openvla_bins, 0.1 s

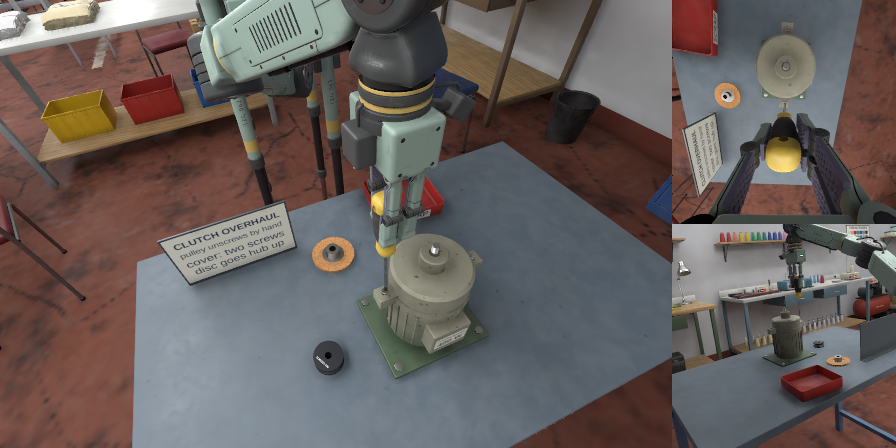R 63 -7 399, 8 68 73, 41 65 -64, 31. Base. Camera 628, -8 -67 -74

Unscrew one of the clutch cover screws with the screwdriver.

128 128 128 131 156 159 46 128 128 128
